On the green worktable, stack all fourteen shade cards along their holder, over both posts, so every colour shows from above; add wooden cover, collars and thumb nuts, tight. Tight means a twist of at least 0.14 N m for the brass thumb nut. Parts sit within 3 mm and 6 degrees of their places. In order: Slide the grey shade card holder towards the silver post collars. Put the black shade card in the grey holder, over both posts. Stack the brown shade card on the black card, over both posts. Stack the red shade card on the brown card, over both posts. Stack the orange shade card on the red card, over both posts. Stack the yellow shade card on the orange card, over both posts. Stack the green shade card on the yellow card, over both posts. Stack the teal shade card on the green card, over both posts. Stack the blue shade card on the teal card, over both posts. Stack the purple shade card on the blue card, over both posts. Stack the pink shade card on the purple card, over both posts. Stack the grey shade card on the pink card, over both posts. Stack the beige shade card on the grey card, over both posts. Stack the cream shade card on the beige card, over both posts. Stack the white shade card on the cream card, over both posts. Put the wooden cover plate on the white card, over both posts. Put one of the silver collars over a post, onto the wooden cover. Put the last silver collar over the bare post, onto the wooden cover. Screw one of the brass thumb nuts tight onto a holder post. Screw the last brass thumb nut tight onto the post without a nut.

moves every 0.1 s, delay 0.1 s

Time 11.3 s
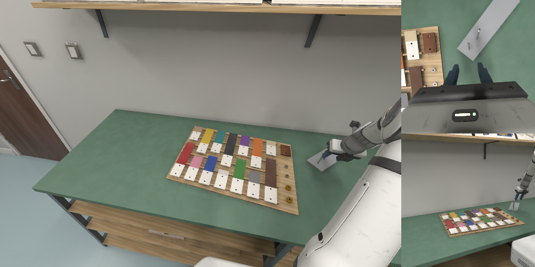C541 R644646379512592538595501467044e584539299

R508501520483515508500
R510501526480517511500
R510502525483515510500
R507501519488511508500
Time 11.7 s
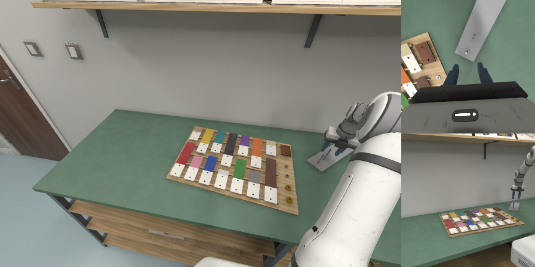C541 R648646387507599512585500448044e590552313

R503499510494506504500
hold
hold
hold
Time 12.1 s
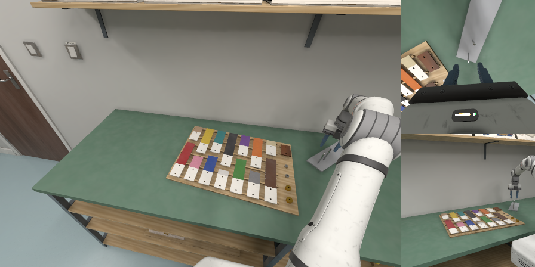C541 R649647392500600500579499439044e594563320

hold
hold
hold
R500506500
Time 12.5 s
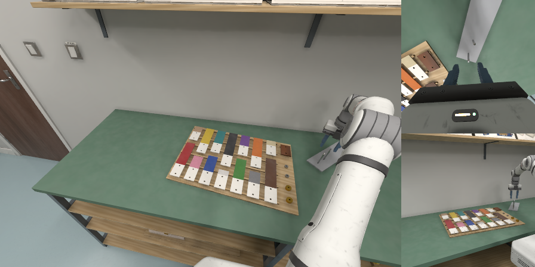C541 R649647392500600500579500439044e594563321

R500514501
R501524501
R501529500
R501528500
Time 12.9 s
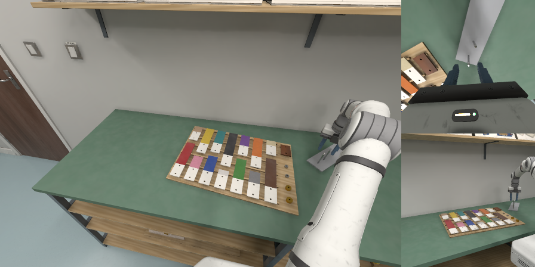C541 R649654393500600500579500439044e595565322

R500526500
R500524500
R500524500500500500480
R500521500
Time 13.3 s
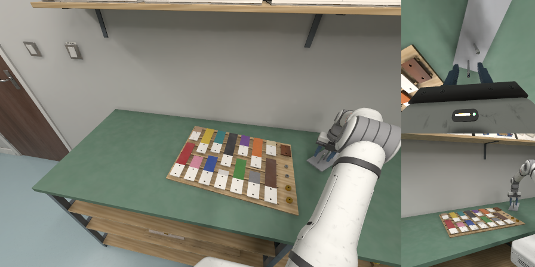C541 R650666393500600500579500439044e597570324

R500516500
R500508499
hold
R500499500
